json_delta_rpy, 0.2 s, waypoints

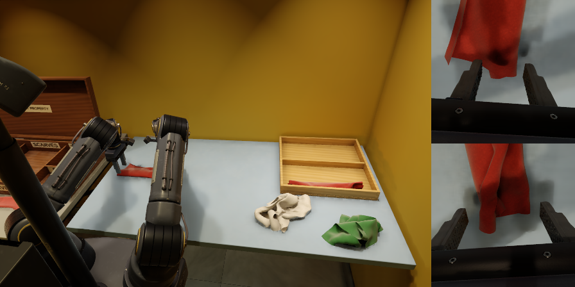R 596 -25 829, 0 0 -100, 100 0 0, 89. L 579 217 825, -1 0 -100, -100 0 1, 50. Base. Camera -356 -468 1634, 81 18 -56, 17 -98 -7

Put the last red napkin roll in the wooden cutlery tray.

{"right": {"position": {"x": -0.7, "y": -0.9, "z": -17.6}}, "left": {"position": {"x": 0.4, "y": 0.5, "z": -15.9}, "rotation": {"roll": 0.1, "pitch": 0.0, "yaw": 0.0}}, "base": {"forward": 0.0, "left": 0.2, "turn_left": 0.0}}
